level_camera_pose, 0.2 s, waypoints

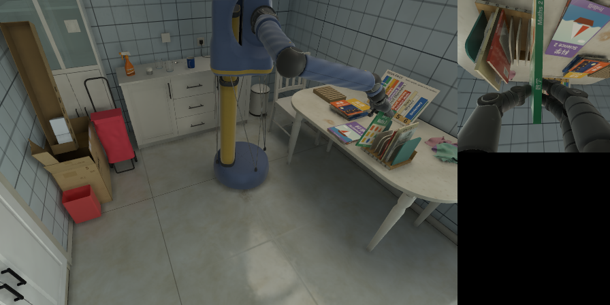R 893 703 1207, 63 65 43, -52 -6 85, 4, tips 0 -13 175, 15 13 178, -15 13 178. Base. Camera 1754, 1 64 77, 100 -1 0
R723676552563565543448494585004t500500500i500500500m500500500 B500500500

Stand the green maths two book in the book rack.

R722677552574548547448497585000t500520490i500482492m500484493
